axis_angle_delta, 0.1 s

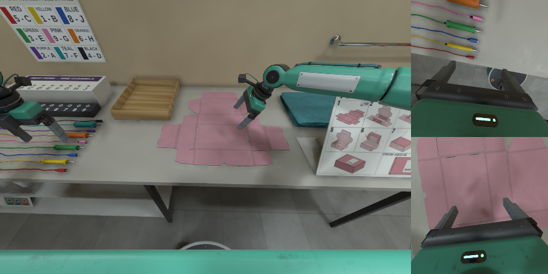R 640 -141 98, 10 45 -89, 99 0 11, 110. L 460 510 156, 0 0 -100, 0 -100 0, 110. Base. Head 0 47. Camera 134 1 510, 68 0 -73, 0 -100 0

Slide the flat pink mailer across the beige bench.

right position: -1.3 -0.9 -0.4; rotation: -0.06 0.97 -0.24 5.3
left position: 0.0 0.0 0.0; rotation: 0.65 -0.76 0.01 0.1
base: 0.0 0.0 0.0
